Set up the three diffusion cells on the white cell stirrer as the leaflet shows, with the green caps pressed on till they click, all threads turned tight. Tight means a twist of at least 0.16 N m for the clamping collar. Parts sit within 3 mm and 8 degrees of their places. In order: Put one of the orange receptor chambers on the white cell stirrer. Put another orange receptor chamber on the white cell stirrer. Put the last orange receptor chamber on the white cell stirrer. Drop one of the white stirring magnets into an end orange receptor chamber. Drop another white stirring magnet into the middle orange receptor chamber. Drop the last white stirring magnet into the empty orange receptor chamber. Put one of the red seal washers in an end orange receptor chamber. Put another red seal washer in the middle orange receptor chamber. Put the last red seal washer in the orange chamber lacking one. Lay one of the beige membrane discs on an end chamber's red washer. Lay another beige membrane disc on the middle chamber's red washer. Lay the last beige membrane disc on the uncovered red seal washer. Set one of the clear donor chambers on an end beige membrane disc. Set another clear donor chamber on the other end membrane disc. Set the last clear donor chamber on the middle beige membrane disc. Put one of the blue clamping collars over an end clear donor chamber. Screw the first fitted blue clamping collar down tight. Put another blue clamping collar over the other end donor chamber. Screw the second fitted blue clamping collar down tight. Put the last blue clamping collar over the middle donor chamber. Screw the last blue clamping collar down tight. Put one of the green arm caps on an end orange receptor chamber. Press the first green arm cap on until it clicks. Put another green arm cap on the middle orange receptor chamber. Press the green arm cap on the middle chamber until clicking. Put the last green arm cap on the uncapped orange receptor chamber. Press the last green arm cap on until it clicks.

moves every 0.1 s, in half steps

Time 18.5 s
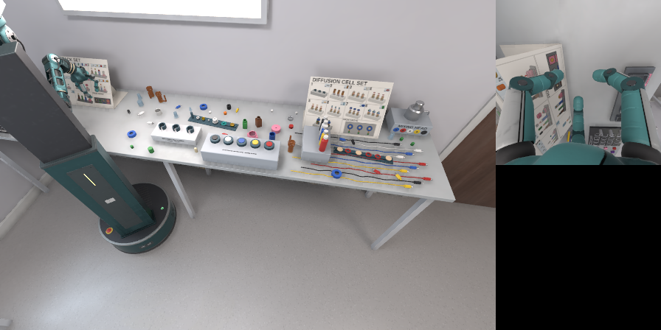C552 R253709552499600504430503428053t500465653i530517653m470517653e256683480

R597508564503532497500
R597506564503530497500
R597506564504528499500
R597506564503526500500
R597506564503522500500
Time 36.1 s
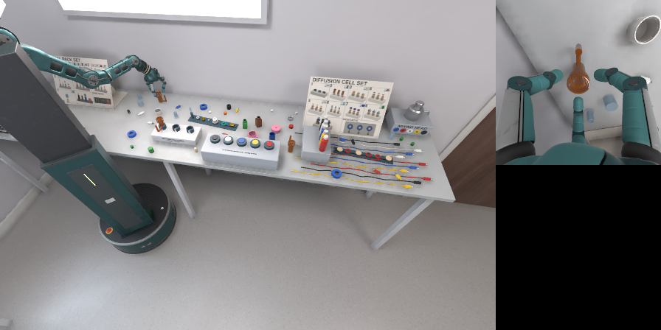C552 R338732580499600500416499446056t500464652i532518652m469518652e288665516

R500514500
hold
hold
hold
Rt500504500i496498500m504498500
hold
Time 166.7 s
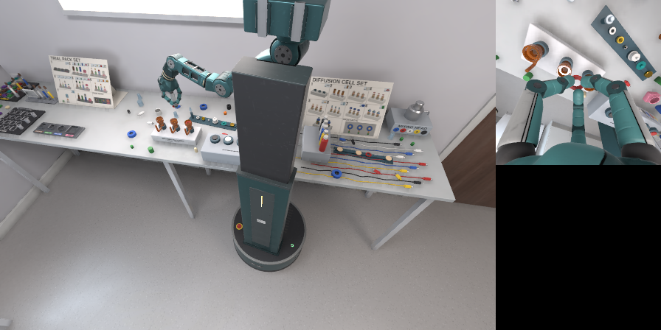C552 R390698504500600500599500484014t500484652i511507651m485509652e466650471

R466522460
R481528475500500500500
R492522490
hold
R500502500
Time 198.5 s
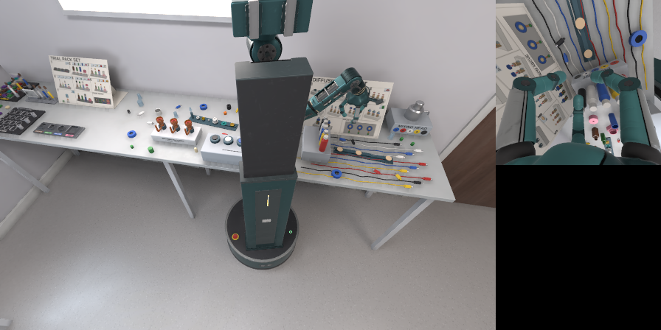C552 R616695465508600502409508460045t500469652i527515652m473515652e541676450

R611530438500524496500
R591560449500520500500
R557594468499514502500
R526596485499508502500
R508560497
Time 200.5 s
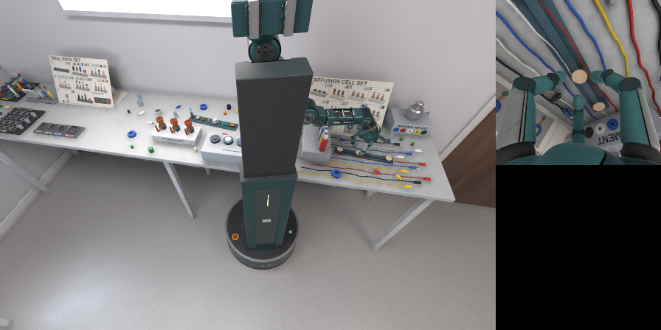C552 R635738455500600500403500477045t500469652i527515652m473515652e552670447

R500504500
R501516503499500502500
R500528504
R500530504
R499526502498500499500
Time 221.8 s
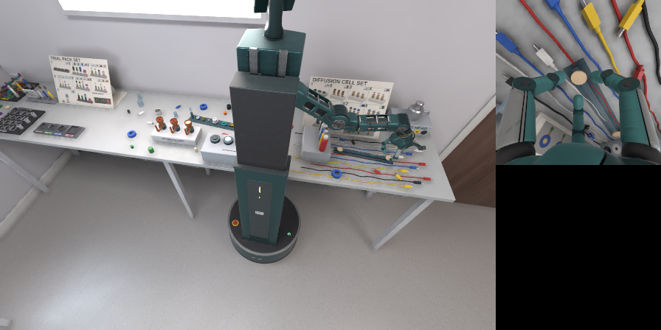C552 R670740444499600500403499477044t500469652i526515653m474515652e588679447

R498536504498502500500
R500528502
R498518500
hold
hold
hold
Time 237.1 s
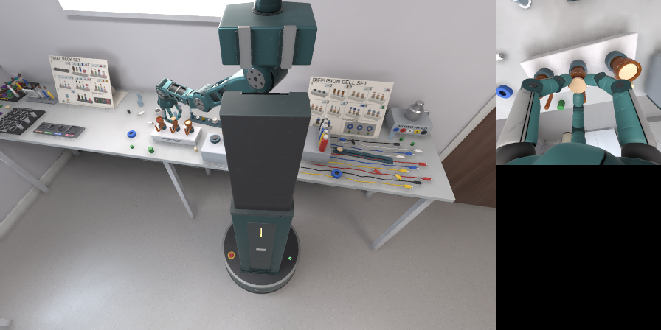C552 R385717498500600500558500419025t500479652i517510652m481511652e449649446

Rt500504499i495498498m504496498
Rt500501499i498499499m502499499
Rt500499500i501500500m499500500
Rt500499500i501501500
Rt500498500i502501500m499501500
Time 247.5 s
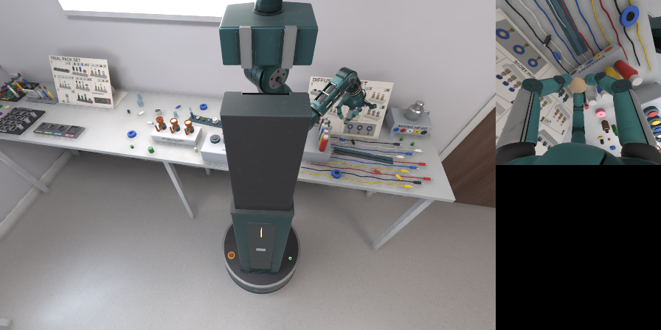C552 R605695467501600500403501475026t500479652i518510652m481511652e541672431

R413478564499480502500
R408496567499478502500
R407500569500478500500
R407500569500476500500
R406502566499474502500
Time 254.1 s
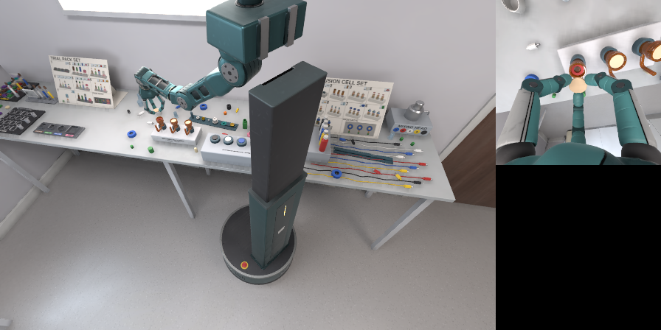C552 R364705502500600500558500418026t500479652i518510652m481511652e430651452

R497542499498500501500
R499550498
R500542500
R500534500
R500524500
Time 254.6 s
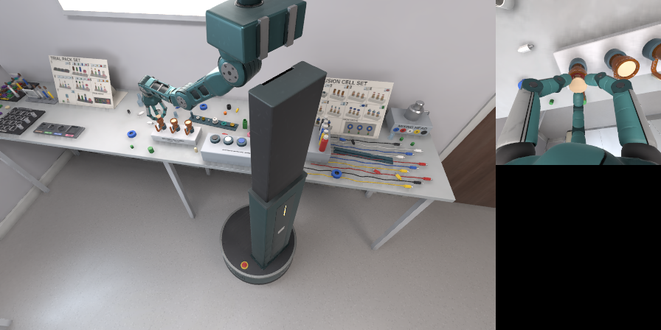C552 R364716501500600499558500418026t500479652i518510652m481511652e430651452

R500512500
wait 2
Rt500503499i495498498m505498498
Rt500501499i498499499m502499499
Rt500499500i501500500m499500500
Rt500499500i501501500m499501500
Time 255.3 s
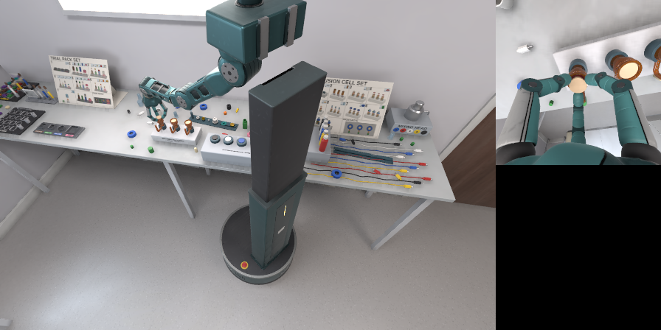C552 R364717501500600500558500418027t500478652i518511652m480511652e429651452

Rt500498500i502501500m498501500
Rt500497500i502501500m498501500
Rt500496500i504502500m497502500
Rm498501500
hold
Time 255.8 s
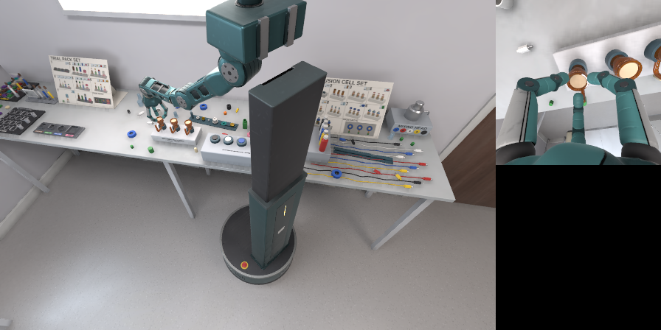C552 R364717501500600500558500418036t500474652i522513653m477513652e429651452

hold
hold
hold
R510478506500502500500t500499500i501501500m499501500
R524456514500504500500
R546448527500512500500t500499500
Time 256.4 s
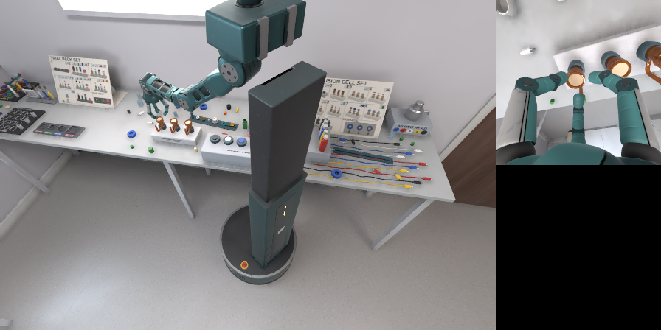C552 R367711503500600500556500417039t500472652i524514653m476514652e431653452

R564454535500518500500
R578458543499522498500
R584462549499524498500
R587462551499526498500
R586464549501526497500
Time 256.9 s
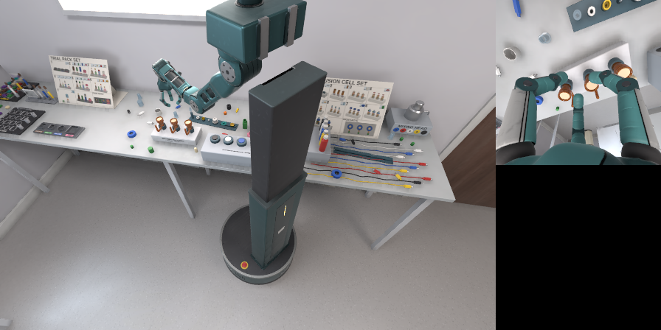C552 R388701515500600500537500407039t500472652i524514653m476514652e441659455

R586464549502526499500
R584466546502526499500
R578468543499524498500
R570470540499522498500
R557476534499518498500
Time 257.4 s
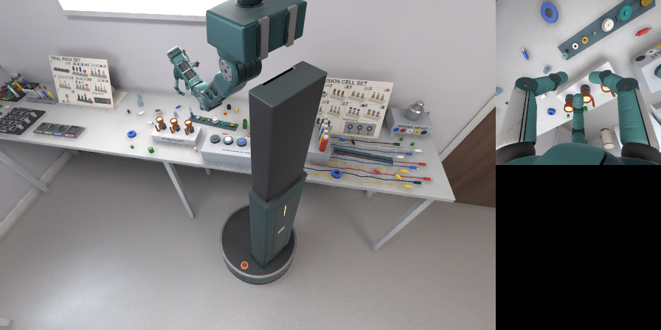C552 R408693526500600500517500401039t500472652i524514653m476514652e449660461

R543482526500514500500
R524490514502508499500
hold
R499500498
hold
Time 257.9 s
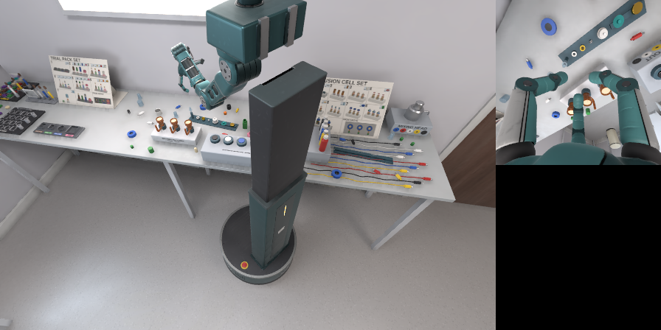C552 R412691528500600500512500401039t500472652i524514653m476514652e451660463

hold
hold
hold
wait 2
B498500498
B492500490
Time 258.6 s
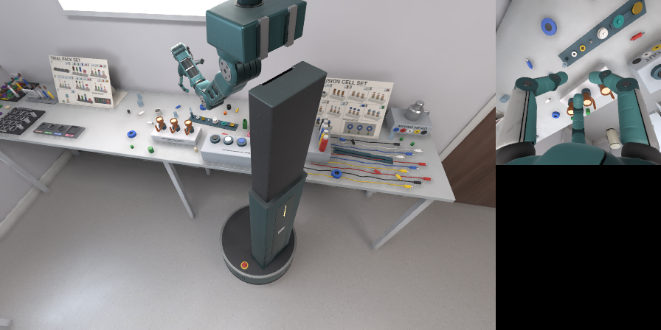C552 R412691528500600500512500401039t500472652i524514653m476514652e451660463

R500500500 B483500477
R504498500 B473501463
B464502451
B456502442
R507496495 B449503435
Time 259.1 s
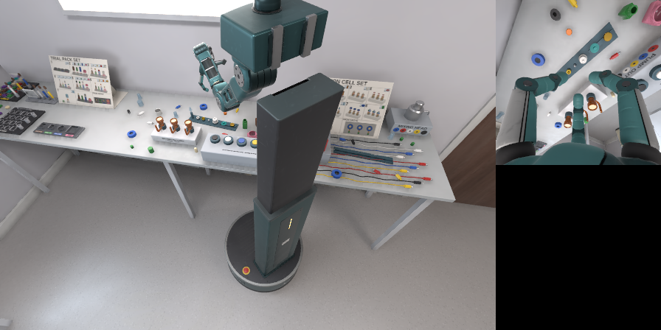C552 R444691528500600500496500400039t500472652i524514653m476514652e469660458

R503498498500502500500 B444504427
B441504421
B440504421
B439505420
B440505420
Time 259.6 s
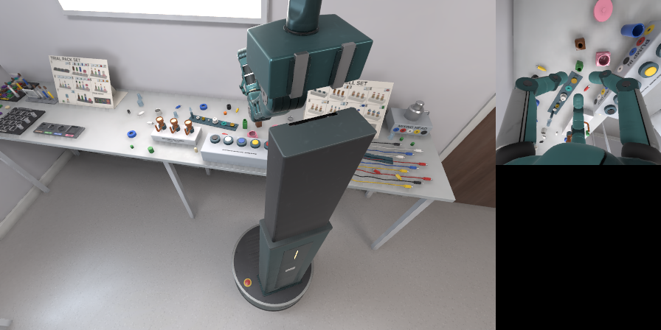C552 R494691515501600500470500405039t500472652i524514653m476514652e502660439

B443504425
B447504432
B452503437
B459503447
R497502503 B467502458
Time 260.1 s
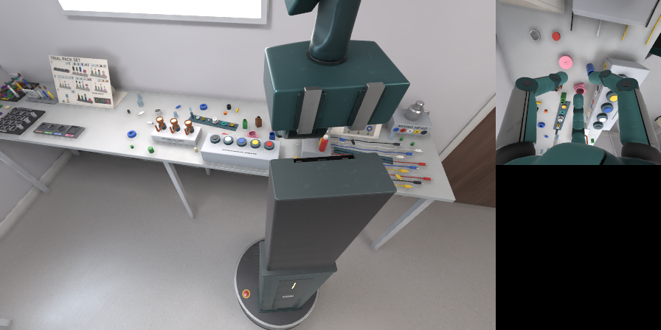C552 R540690488500600500446500416039t500472652i524514653m476514652e527660416

R497502503 B477501470
R496502505 B486501483
R495504507 B496501492
R496504507 B504501491
R496504505500498500500 B512501482
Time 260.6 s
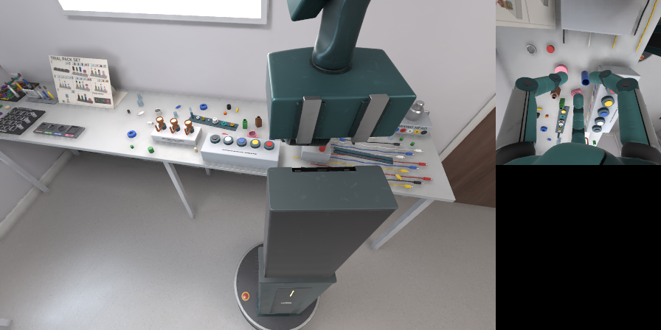C552 R547690484501600500442500418039t500472652i524514653m476514652e532660409

R501502504 B519500467
B526500454
B532499444
R505502503 B538498435
B543497426
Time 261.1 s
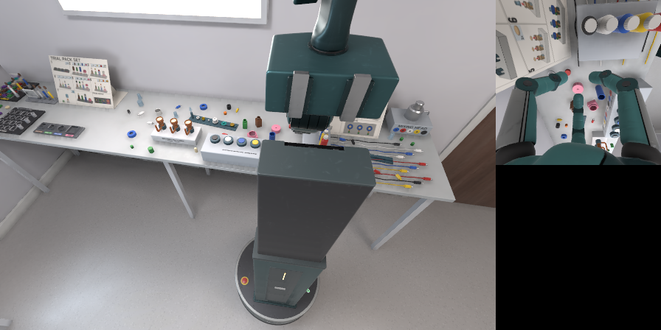C552 R574690494501600500430501429039t500472652i524514653m476514652e544660422

B547497422
B550496418
R504502500500502500500 B552496414
B554495412
B554495413
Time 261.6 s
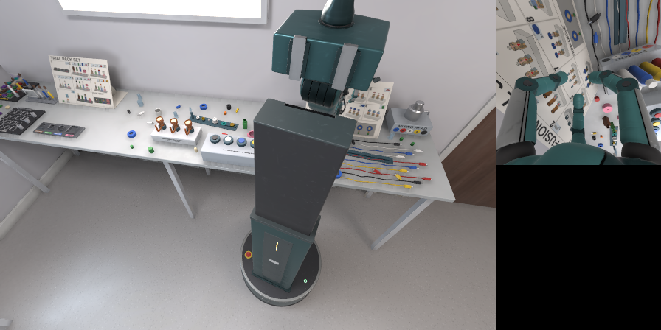C552 R623691500501600500412501453039t500472652i524514653m476514652e573660439

B553495415
B550495420
B548496425
R499498496 B543496434
R497498497 B539497441
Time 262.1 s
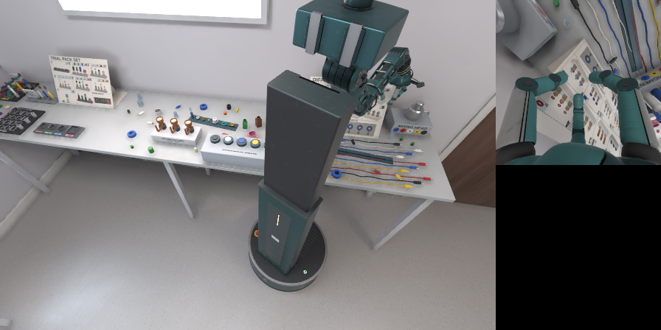C552 R669691493500600500402500479039t500472652i524514653m476514652e605660447

B533497450
B527498461
B520498472
R496496500500498500500 B512498483
R494496501 B505499493
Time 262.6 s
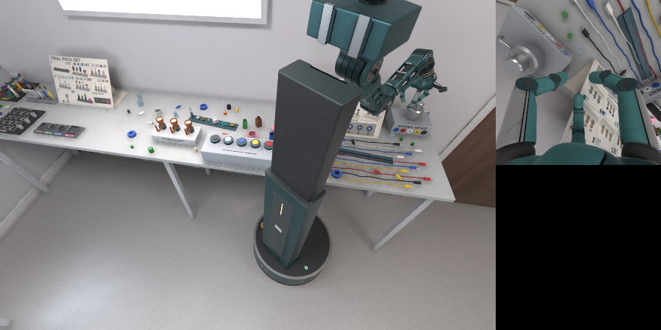C552 R687691487500600500401500489039t500472652i524514653m476514652e621660448

hold
hold
hold
hold
hold
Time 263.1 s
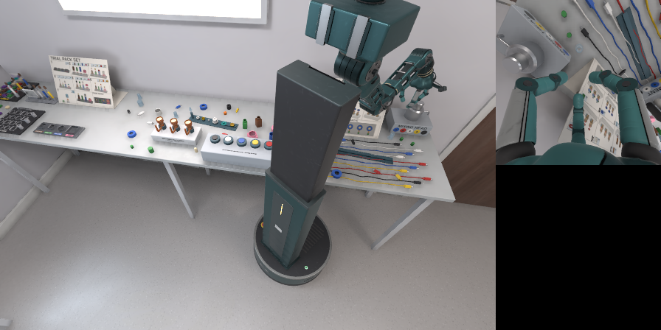C552 R686691487500600500401500489039t500472652i524514653m476514652e621660449

hold
hold
hold
R501522497 B500500500
R503548493
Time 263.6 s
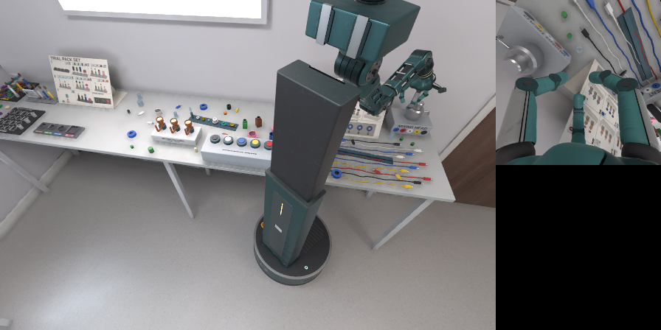C552 R687694486500600500401500489039t500472652i524514653m476514652e621660448

R504570491500502500500
R507578491
R506584490
R504582491
R502574492500502500500
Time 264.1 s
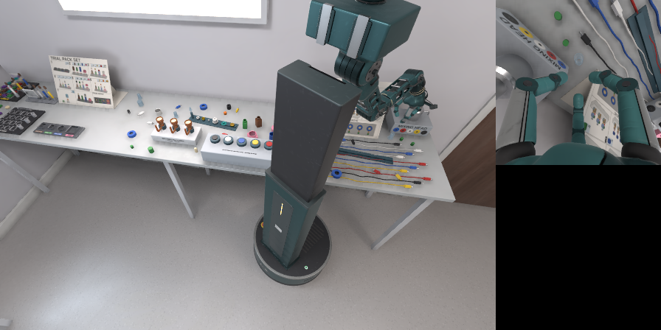C552 R688714484500600499400500490039t500472652i524514653m476514652e617665445

R502562496
R503550498
R502540499
R500520500
hold
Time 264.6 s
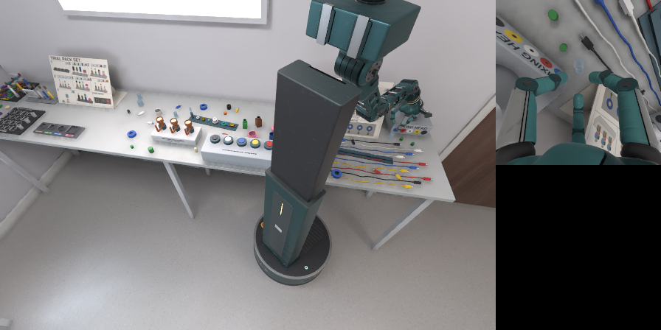C552 R688724484500600500400500491039t500472652i524514653m476514652e617665444

R500500500
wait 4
R499500498
hold
hold
hold
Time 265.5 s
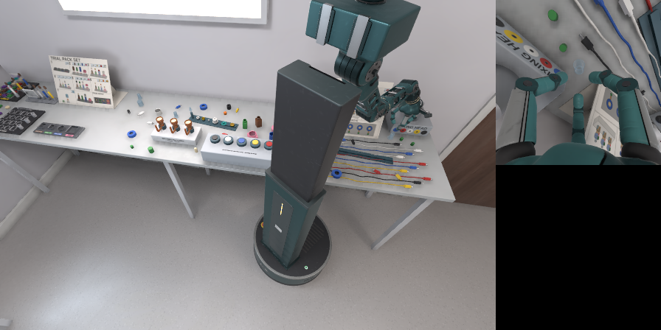C552 R688724483500600500400500491039t500472652i524514653m476514652e617665444

R497524499
R496548500
R496554500
R500542500502500499500
R500524500
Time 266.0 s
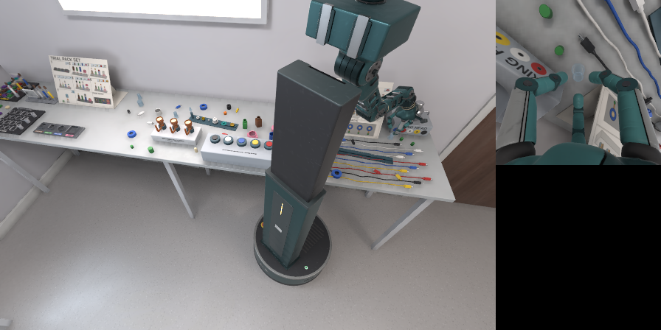C552 R688734483500600500400500491039t500472652i524514653m476514652e617665444

hold
R500500500
hold
R500502500
R500516500
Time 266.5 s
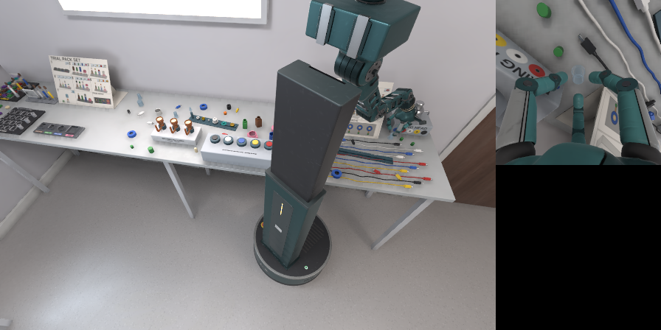C552 R688735483500600500400500491039t500472652i524514653m476514652e617665444

R501530502
R501534502
R501526502
R500516500500498500500
hold
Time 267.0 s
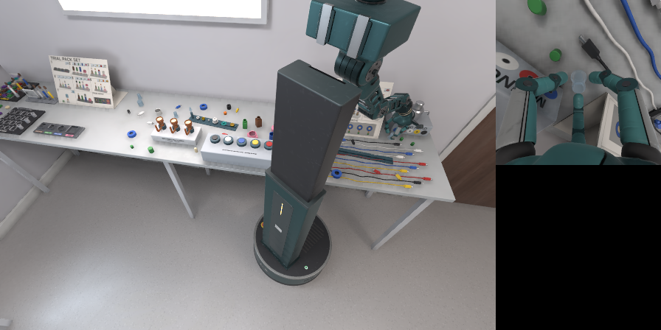C552 R688742484500600500400500490039t500472652i524514653m476514652e619663445

hold
hold
Rt500505500i495497500m504498500
hold
Rt500505500i495497500m504498500
Rt500505500i495497500m504498500
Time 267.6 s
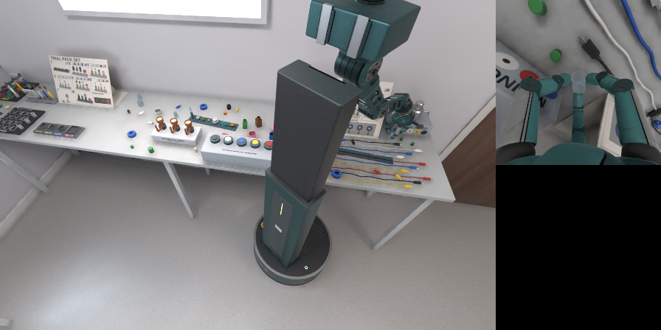C552 R688742483500600500400500490029t500478652i519511653m480512652e619663445

Rt500505500i495497500m504498500
Rt500505500i495497500m504498500
Rt500505500i495497500m504497500
Rt500505500i495497500m504497500
Rt500501499i497498498m502499499
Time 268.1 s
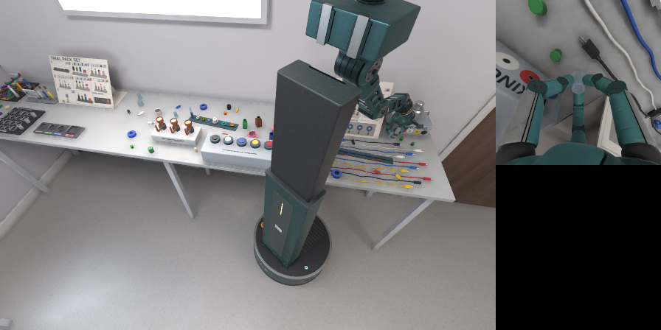C552 R688741483500600500400500490018t500483653i514508654m483510653e619663445

Rt500504498i493496496m506496497
Rt500507496i489494493m510494494
Rt500509496i489493494m511494494
hold
hold
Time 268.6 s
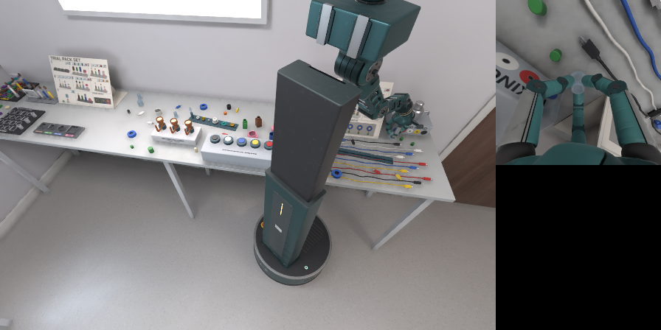C552 R688742483500600500400500490016t500484652i513508652m485509652e619663445

R500472500
R498444501
R498418501
R496408500
R481402504
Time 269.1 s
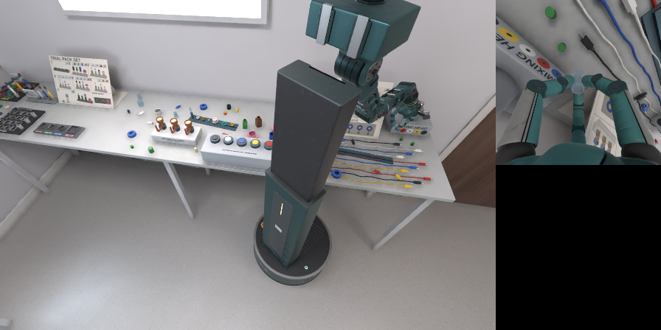C552 R688727483500600500400501490016t500484652i513508652m485509652e616666443

R461408509
R433430517498498501500
R410456521498494501500
R395478523498492501500
R390488523498490501500
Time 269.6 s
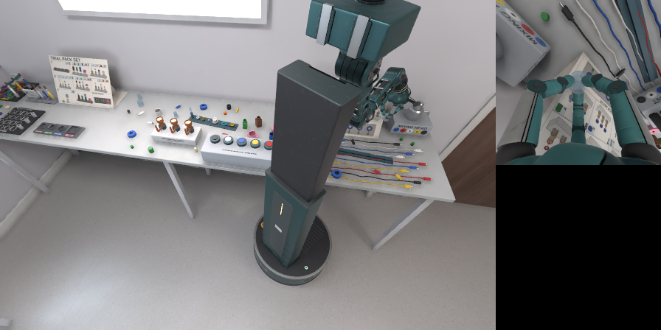C552 R667710488501600500401501486016t500484652i513508652m485509652e605672442

R390492523498488501500
R392492525501486502500
R393492524501486502500
R392492522499484503500
R391492520498484501500
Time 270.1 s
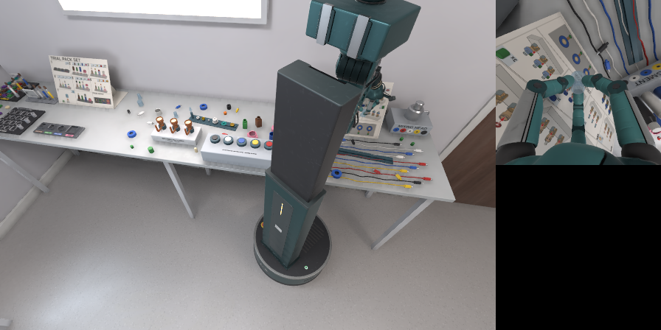C552 R639708494501600500404500473016t500484652i513508652m485509652e591678439

R392492518498482501500
R394490517501480502500
R391490516501480502500
R392490513499478503500
R390490510499478503500
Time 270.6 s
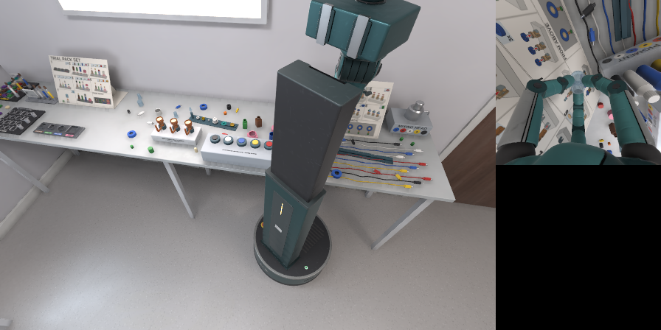C552 R611706498501600500410500456016t500484652i513508652m485509652e580680435

R391488509499476503500
R390488507500476500500
R392488506500474500500
R390488503499474503500
R392488502499474503500
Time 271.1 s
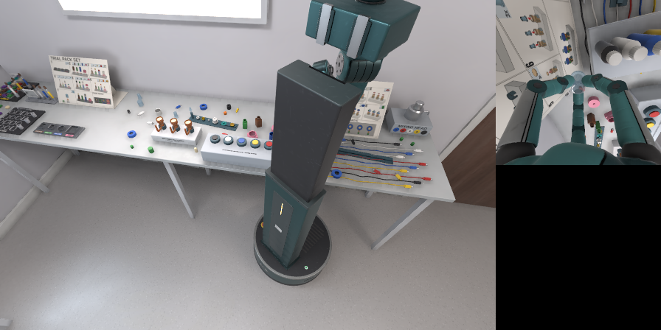C552 R582702500501600500422500437016t500484652i513508652m485509652e573681434

R393488501499474503500
R401488498499476503500
R411490499501478502500
R427492499500482500500
R443494499498486501500
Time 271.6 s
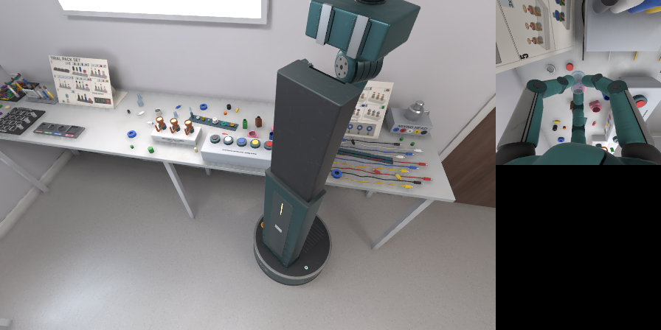C552 R559700499501600500436501423016t500484652i513508652m485509652e566680435

R469496500
R490498499
hold
hold
B499500499
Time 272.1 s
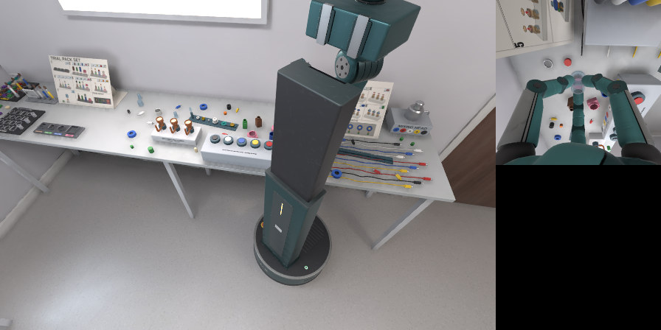C552 R557700499500600499437500422016t500484652i513508652m485509652e565680436

R500500500i490493495m509493495 B496500497
Ri490493495m509493495 B491500493
Ri490493494m509493495 B485500489
Ri490493494m509493495 B479500485
Ri490493494m509493495 B474500481
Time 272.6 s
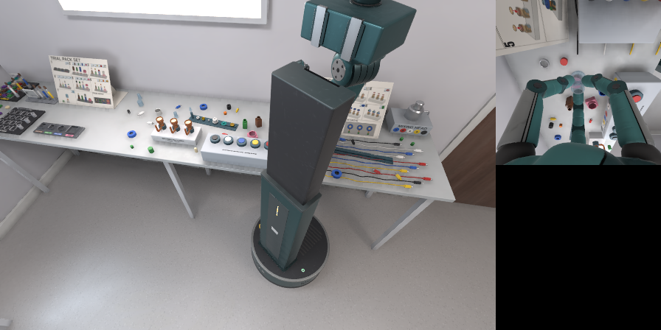C552 R555700495500600499435499424016t500484652i513508652m485509652e561680432

Ri490493495m509493495 B470501477
Ri490493495m509493495 B465501474
Ri490493495m509493495 B460501472
R500500500i490493494m509493495 B456501470
Ri490493494m509493495 B452502466
